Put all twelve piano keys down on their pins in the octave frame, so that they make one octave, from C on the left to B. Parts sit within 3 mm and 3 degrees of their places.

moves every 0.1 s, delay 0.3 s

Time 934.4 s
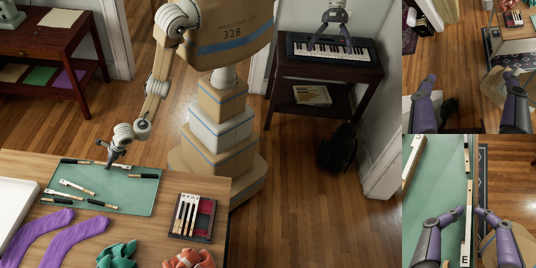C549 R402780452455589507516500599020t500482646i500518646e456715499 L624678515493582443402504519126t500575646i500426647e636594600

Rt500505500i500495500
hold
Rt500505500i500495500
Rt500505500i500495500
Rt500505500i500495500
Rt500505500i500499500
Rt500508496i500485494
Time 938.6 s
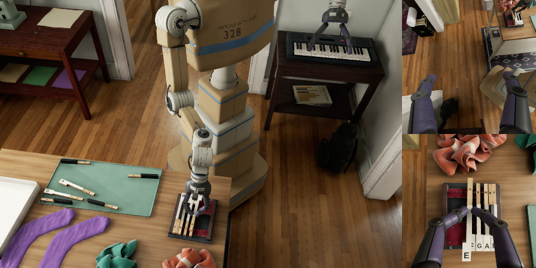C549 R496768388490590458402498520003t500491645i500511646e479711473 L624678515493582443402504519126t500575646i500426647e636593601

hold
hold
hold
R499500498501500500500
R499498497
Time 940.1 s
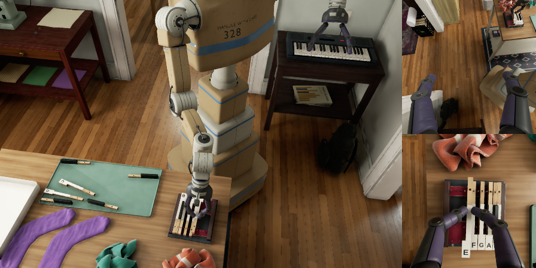C549 R497769387492594468402498519005t500490646i500511646e482709468 L624678515493582443402504519126t500575646i500426647e636593601

hold
R500504497501500500500
R500506497502500499500
R500507498
R500506498
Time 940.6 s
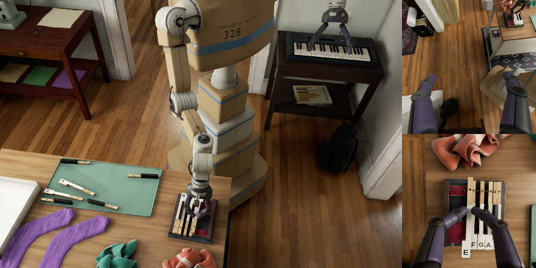C549 R497769387492595469402497519005t500490646i500511646e482708467 L624678515493582443402504519126t500575646i500426647e636593601

R499506498
R499507498500499500500
R499506498499499500500
R499505498
hold
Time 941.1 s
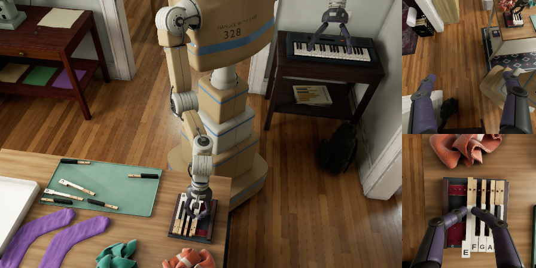C549 R497772387493595470402498519005t500490646i500511646e484708466 L624678515493582443402504519126t500575646i500426647e636593601

hold
hold
R499503498t500506497i500491496
Rt500499500i500499500
Rt500498500i500502500
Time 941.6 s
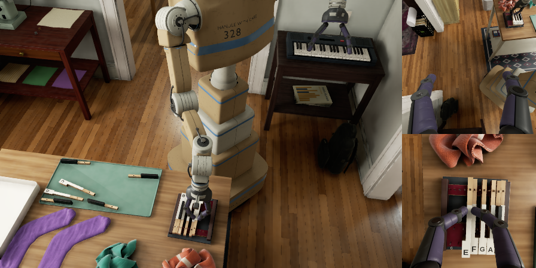C549 R497773387493595469402498518005t500490646i500511646e484708467 L624678515493582443402504519126t500575646i500426647e636593601

Rt500496500i500504500
R500502498t500494500i500507500
R500500498t500494500i500508500
R500497498
R498493498t500499500i500501500
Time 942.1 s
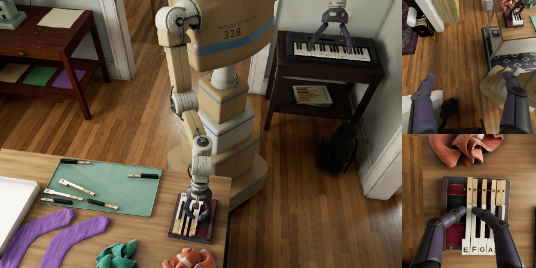C549 R497773387493595469402498518011t500486646i500513646e484708467 L624678515493582443402504519126t500575646i500426647e636593601

R495485500499502500500
R491479504499505500500
R484482511498511499500
R477489515498515498500
R473495519498518497500
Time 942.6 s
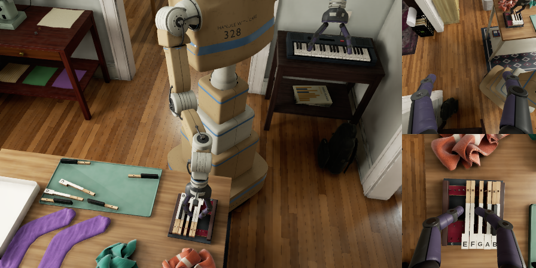C549 R496768388492595468402499520021t500481646i500519646e482709468 L624678515493582443402504519126t500575646i500426647e636593601

R471498521498519497500
R470501522498520497500
R471502521498520498500
R472504521498520498500
R472505521499520498500
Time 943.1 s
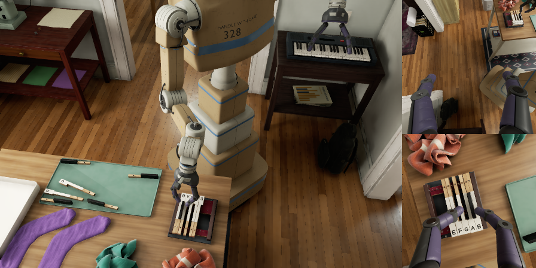C549 R483762399487594467412505548021t500481646i500518646e472713476 L624678515493582443402504519126t500575646i500426647e636593601

R472505521499520498500
R473505520500520499500e462493508
R474506521501520500500e462491505
R474506521501521500500e463489502
R475506520501520500500e467488500
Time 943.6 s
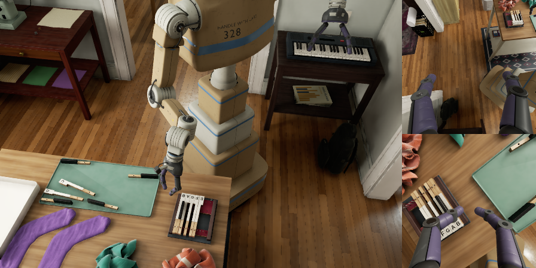C549 R469763411480593470435510575020t500481646i500518646e460714484 L624678515493582443402504519126t500575646i500426647e636594601

R476506520502520500500e469487498
R477506520503520501500e470486496
R478507519503519501500e473487496
R480508517503518501500
R482508516504517501500
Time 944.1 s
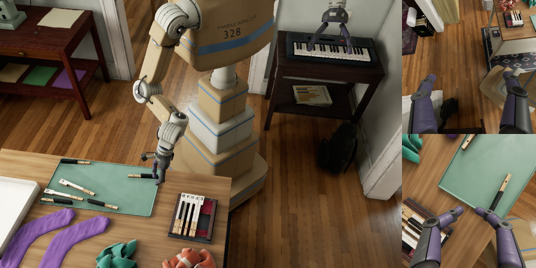C549 R456765424471594481467509594020t500481646i500518646e447711487 L624678515493582443402504519126t500575646i500426647e636593601

R485508513504515501500
R487508510504512501500
R490510507503509501500e495498504
R493511505502507501500e498500507
R495511502501504501500
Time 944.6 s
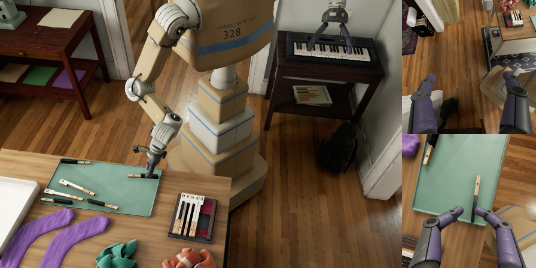C549 R447768435466594496497503600020t500481646i500518646e440708487 L624678515493582443402504519126t500575646i500426647e636594601

R497510499
hold
hold
R499502497500500500500
hold
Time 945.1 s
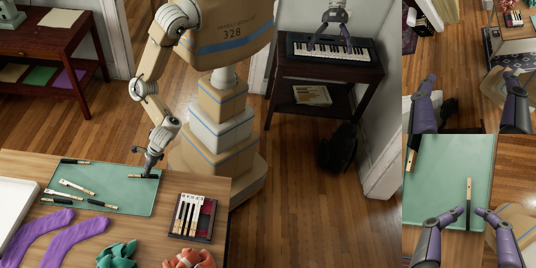C549 R444772438464593502506500600020t500481646i500518646e443709489 L624678515493582443402504519126t500575646i500426647e636594601

R499503497t500501500
R499505497t500504499i500495499
R499508497t500501500i500500501
R499510496500499500500i500500501
R499512496i500501500
R499511497t500499500
R499510498
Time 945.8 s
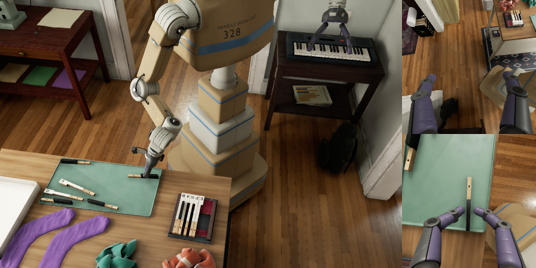C549 R444773437464593502506500600016t500484646i500516646e445710489 L624678515493582443402504519126t500575646i500426647e636594600

R499508498
R498506497
hold
hold
hold
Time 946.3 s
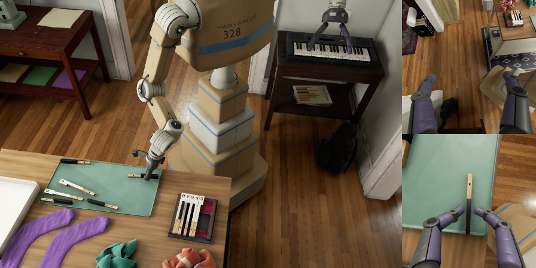C549 R445777437464593502505500600018t500482646i500517646e450713491 L624678515493582443402504519126t500575646i500426647e636594600

R499500497
R499496497
R498492497
R498490497
R499492498
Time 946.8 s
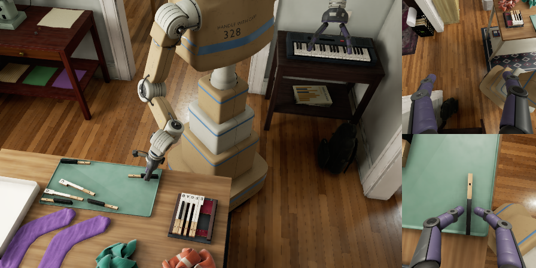C549 R445777437464593502505500600018t500482646i500517646e450713491 L624678515493582443402504519126t500575646i500426647e636593600

R499496498
R499499498
hold
hold
R498505498
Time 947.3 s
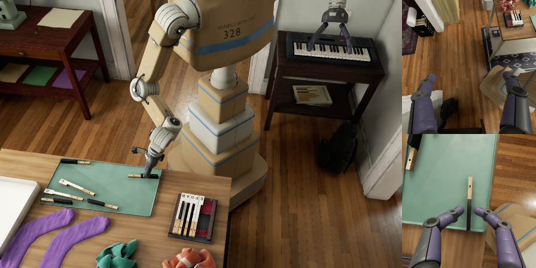C549 R445772437464593501505500600018t500482646i500517646e444710489 L624678515493582443402504519126t500575646i500426647e636594601

R498508498
R499511497
R499512497
R499511497
R498510497
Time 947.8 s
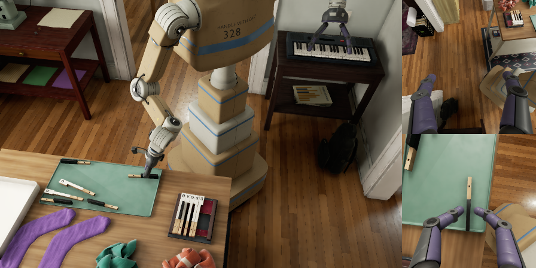C549 R444773437464593502505500600018t500482646i500517646e445710489 L624678515493582443402504519126t500575646i500426647e636594601

R498509498
hold
R499504497
R499503497
hold
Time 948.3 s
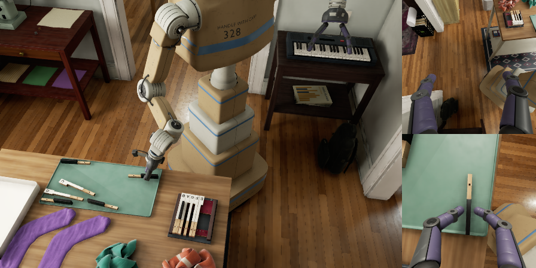C549 R444777437464593502505500600018t500482646i500517646e450713491 L624678515493582443402504519126t500575646i500426647e636594600

hold
Rt500505500i500496500
hold
Rt500505500i500496500
Rt500505500i500496500
Rt500505500i500496500
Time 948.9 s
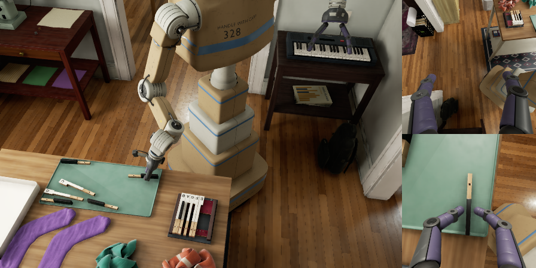C549 R445778437464593502505500600017t500483646i500517646e451713491 L624678515493582443402504519126t500575646i500426647e636593600

Rt500502500i500496500
Rt500505498i500492497
Rt500514493i500478489
Rt500523486i500467479
Rt500525485i500465477
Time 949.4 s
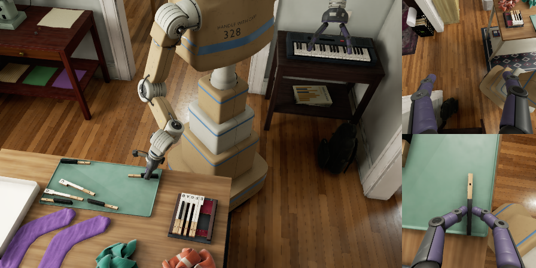C549 R445778437464593502505500600006t500490647i500512647e451713491 L624678515493582443402504519126t500575646i500426647e636593600

hold
R499499497
R499494497
R499486496500499500500
R501480494499497500500
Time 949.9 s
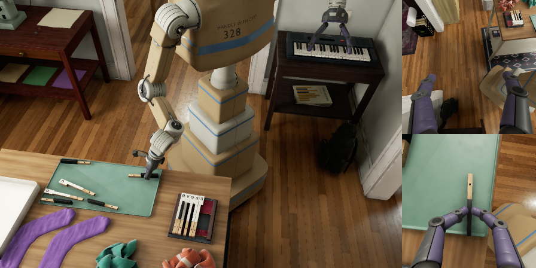C549 R445778438464593502505500600002t500492645i500510646e451713491 L624678515493582443402504519126t500575646i500426647e636594600

R505479490499492500500
R509482486498487499500
R512488482497484499500
R514492479497482500500
R515495477497481500500
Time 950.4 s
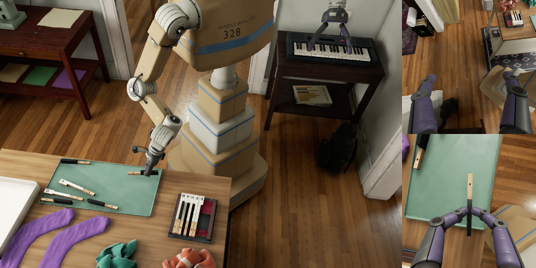C549 R446769436464593498499502600002t500492645i500510646e441708487 L624678515493582443402504519126t500575646i500426647e636594601

R516498476497480500500
R516500476498480500500
R517500476498481500500
R517500476498481501500
R517501476499480501500
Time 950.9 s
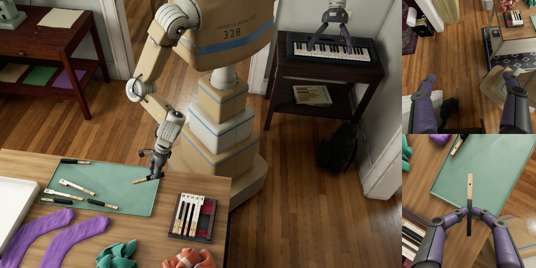C549 R454764426468593482466506594002t500492645i500510646e442708486 L624678515493582443402504519126t500575646i500426647e636594601

R518502476499480502500
R520502476499480502500
R519501476500481502500
R520502476500481502500
R520503476500481503500
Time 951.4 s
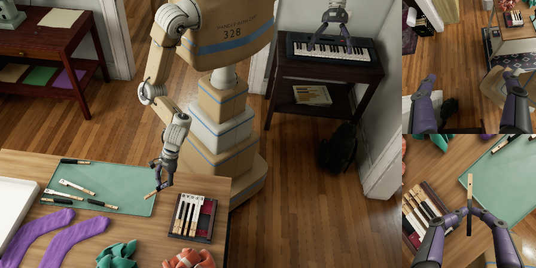C549 R464763414475592470435507576002t500492645i500510646e452713486 L624678515493582443402504519126t500575646i500426647e636593601

R519503477500481503500
R518502479500483502500
R518503481500484502500
R515503482500486502500
R514504484500488502500
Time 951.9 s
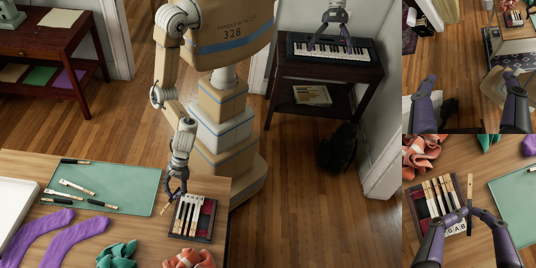C549 R476763403482591463413502549002t500492645i500510646e464714483 L624678515493582443402504519126t500575646i500426647e636593601

R511505487500490501500
R509505488500491501500
R507507490500493501500
R505509493500495500500
R503508495500497500500
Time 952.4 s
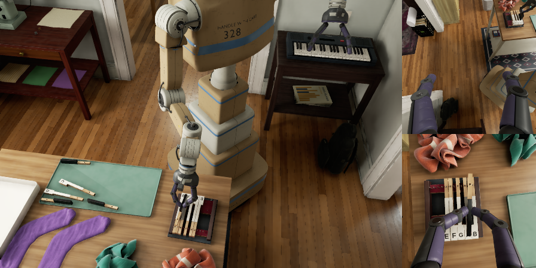C549 R485765395488591460404499526002t500492645i500510646e471714480 L624678515493582443402504519126t500575646i500426647e636593601

R501506497
hold
R499503498
hold
hold
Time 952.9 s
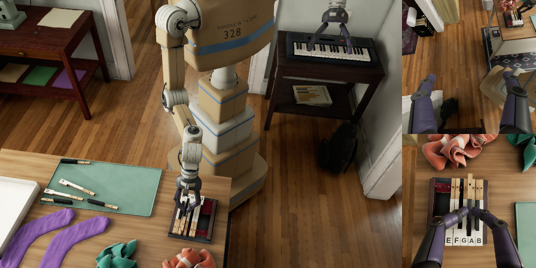C549 R488768393491591459402498518002t500492645i500510646e474714478 L624678515493582443402504519126t500575646i500426647e636593601

R499503497
R499505497499499499500
R499506497
R499506498
R499506498500501501500
R499507498500502501500
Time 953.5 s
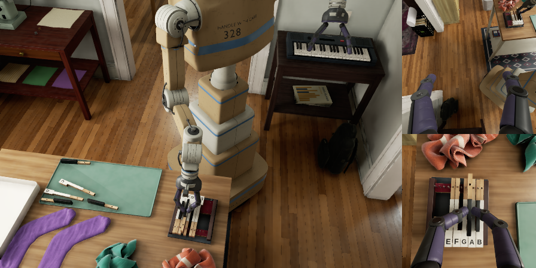C549 R488769392491591459402499518002t500492645i500510646e475714479 L624678515493582443402504519126t500575646i500426647e636593601

R499506498502501500500
R499504497504500499500
hold
hold
hold
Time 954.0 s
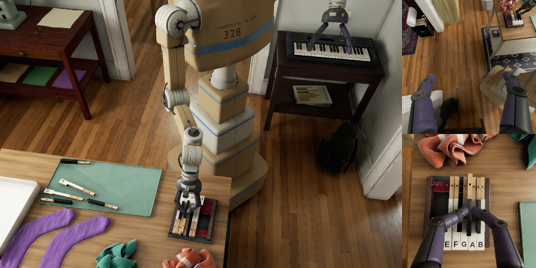C549 R488771392491591459402499519002t500492645i500510646e475714479 L624678515493582443402504519126t500575646i500426647e636593601

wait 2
R499502498t500512494i500480490
R499503498t500501500i500499500
Rt500498500i500502500
Rt500496500i500504500
R499501498t500494500i500505500
R499500498t500494500i500505500
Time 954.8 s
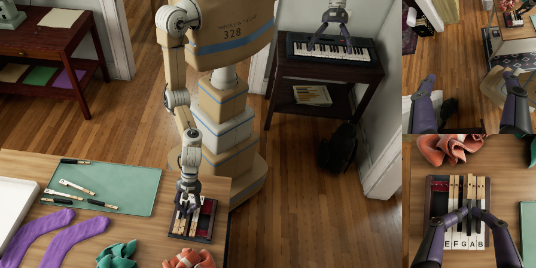C549 R487772392492592462402499519004t500490646i500511646e476713478 L624678515493582443402504519126t500575646i500426647e636593601

R499498498i500503500
R499494498
R499487498
R500481499
R500474501
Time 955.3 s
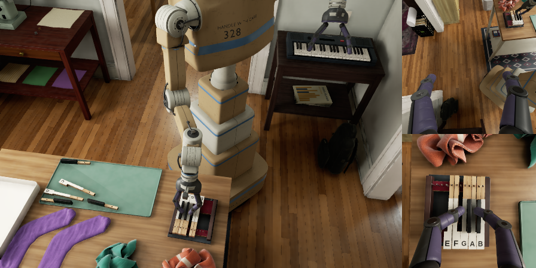C549 R487771392492592462402499519018t500483646i500517646e476713478 L624678515493582443402504519126t500575646i500426647e636593601

R500471503
R501473506
R502477509
R502484510501500500500
R501489508
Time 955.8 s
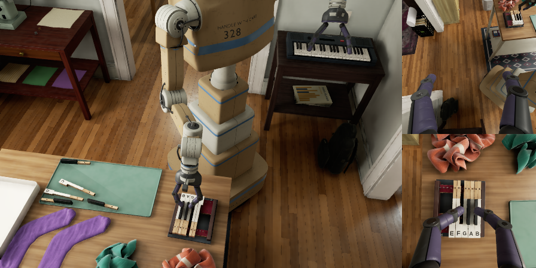C549 R488759394492592461402499519018t500483646i500517646e472713477 L624678515493582443402504519126t500575646i500426647e636593601

R500493505
R500496502
R500499499
hold
hold
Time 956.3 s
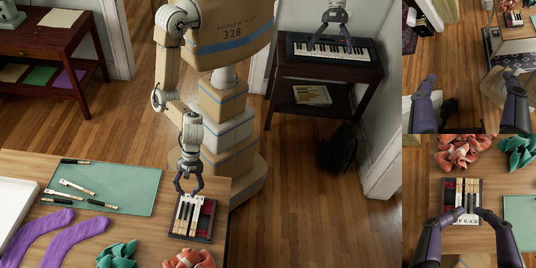C549 R489750399492592462402499519018t500483646i500517646e464712477 L624678515493582443402504519126t500575646i500426647e636593601

hold
R499501498
hold
B497493500
B492482501
B488471501
B484461501
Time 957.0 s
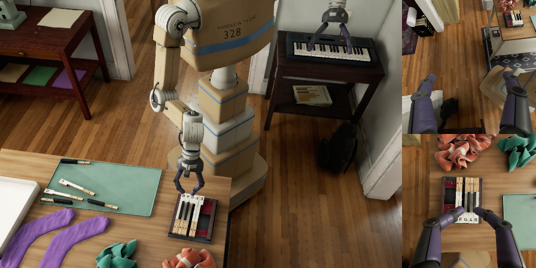C549 R489749400492592462402499519018t500483646i500517646e464712477 L624678515493582443402504519126t500575646i500426647e636593601

B480454501
B479452501
B481454501
B483460501
B487468501
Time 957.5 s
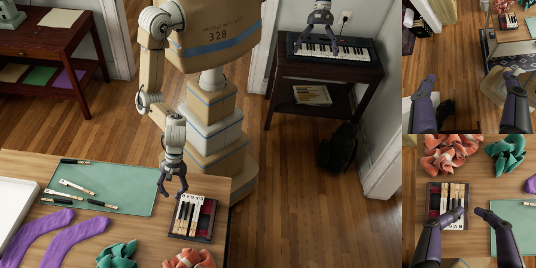C549 R472749396492592462402499518018t500482646i500517646e447712473 L607678511493582443402504519126t500575646i500426647e619593597

B491479501
hold
hold
hold
hold
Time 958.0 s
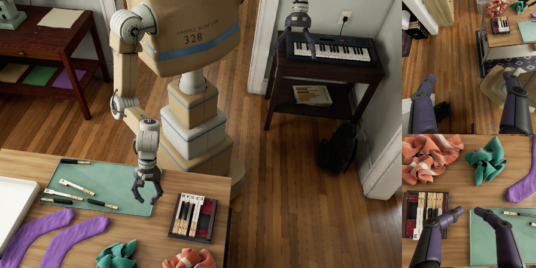C549 R453749390492592462402499518018t500482646i500517646e427712467 L587678506493582443402504518126t500575646i500426647e599594592

hold
hold
hold
hold
hold
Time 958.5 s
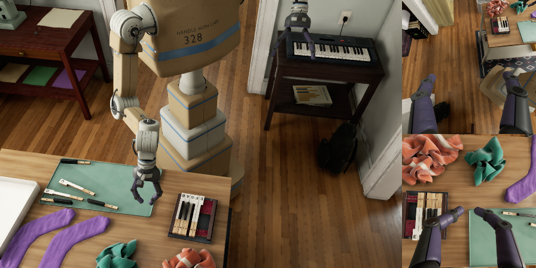C549 R453749390492592462402499518018t500482646i500517646e427712467 L587678506493582443402504518126t500575646i500426647e599593592

hold
R496503499500501500500 L498501498
R492504499500503500500
R485504499499507499500 L499500497
R478505499498510499500
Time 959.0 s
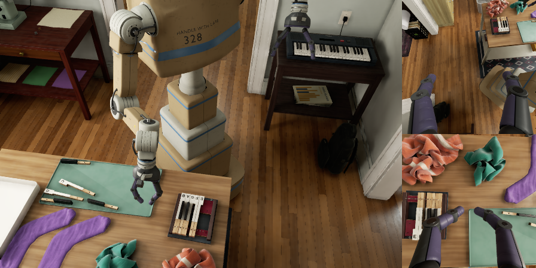C549 R453749390492592462402499518018t500482646i500517646e427712467 L587678507493582443402504518126t500575646i500426647e599593592

R470507499498513499500
R463509500497516498500
R459510501497518498500
R456510502497520499500
R455510502498520499500
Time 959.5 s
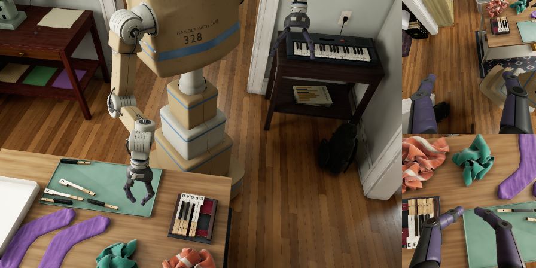C549 R444751391488591461405501532018t500482646i500517646e423713470 L587678506493582443402504518126t500575646i500426647e599593592

R453510502498521499500
R454510503498521500500
R455510503498520500500
R456510504498520500500
R456510505499520501500
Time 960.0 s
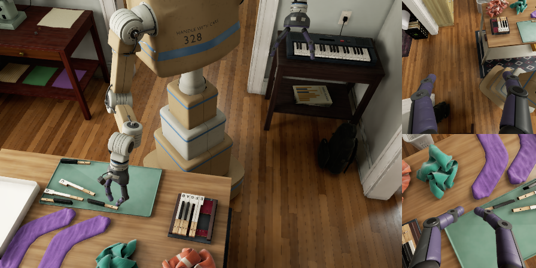C549 R421755394478590463422506562018t500482646i500517646e420713475 L587678506493582443402504518126t500575646i500426647e599593592

R455510505500520502500
R456510505500521502500
R458510506500520502500
R459510507501520502500
R459511507502520502500
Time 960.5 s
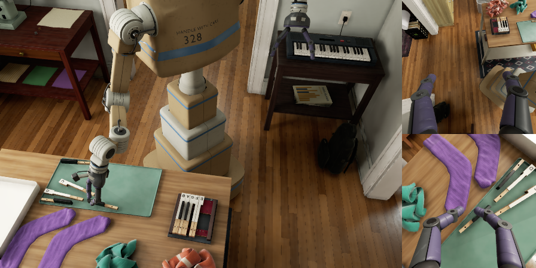C549 R398760398466590472450508586018t500482646i500517646e418713475 L587678506493582443402504518126t500575646i500426647e599593592

R460511507502520503500
R463511506502519503500e488493491
R466511506503517503500
R471510505503514503500
R477510503502512503500
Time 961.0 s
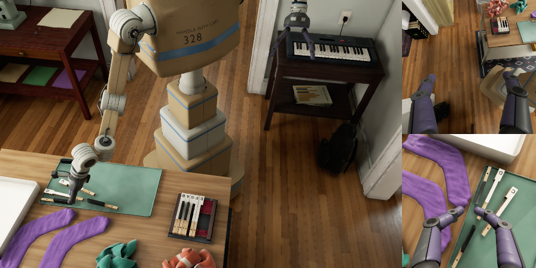C549 R377764403456589488484505599018t500482646i500517646e416710469 L587678506493582443402504518126t500575646i500426647e599593592

R483512502502510502500
R486513501502507502500
R491512500501504501500
R496510498
hold
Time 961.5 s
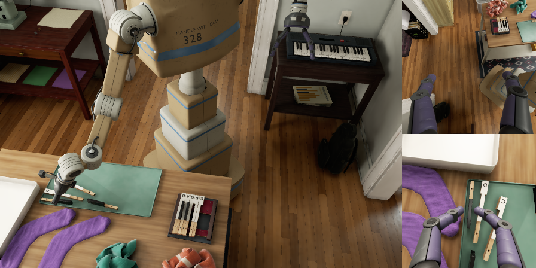C549 R364769407451587504509501600018t500482646i500517646e415706459 L587678506493582443402504518126t500575646i500426647e599593592

R499504497
hold
hold
R498504498
R498506498501500500500t500503499i500495498
R498508497t500499500i500501500
